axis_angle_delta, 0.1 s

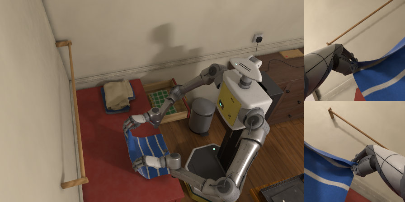R 764 -127 1001, 79 12 -60, 60 9 80, 0, tips 19 53 131, 27 61 136, 6 56 134, -11 52 132. L 765 148 1007, 79 -12 -61, -60 9 -79, 0, tips 19 -54 131, 27 -61 137, 5 -58 136, -11 -51 131. Base. Camera 876 829 2328, -20 -65 -74, -96 29 0

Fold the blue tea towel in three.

right position: 1.3 0.0 -1.4; rotation: -0.10 0.94 -0.34 2.9; thumb: 0.3 2.6 -1.6; index: -0.7 -2.5 -1.2; middle: 0.0 -0.9 -0.4; ring: 0.0 0.0 0.0
left position: 1.3 0.0 -1.3; rotation: 0.14 0.92 0.36 2.7; thumb: 0.3 -2.6 -1.5; index: -0.7 2.5 -1.2; middle: 0.0 1.2 -0.7
base: 0.0 0.0 0.0
